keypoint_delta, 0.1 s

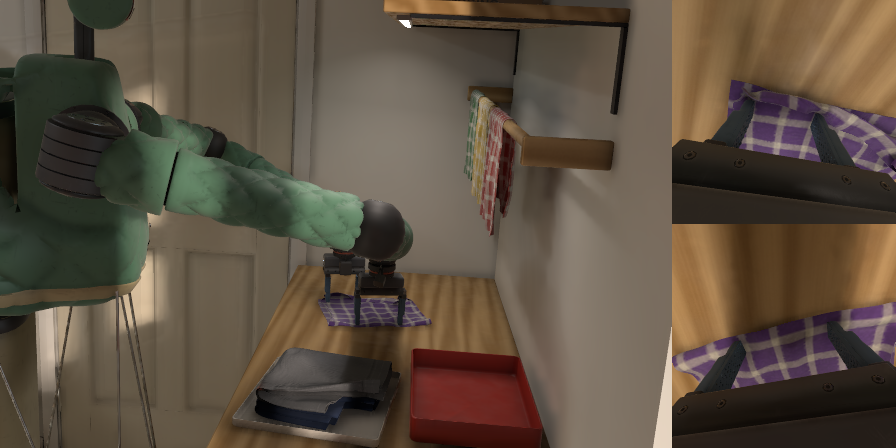R 143 715 1935, 0 100 0, -99 0 -12, 100. L 50 712 2092, 0 100 -1, 99 0 11, 70. Base. Camera 1529, 1 23 97, 100 -5 0

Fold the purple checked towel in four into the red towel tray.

R500502500499500500499500500 L499500513 B500500500
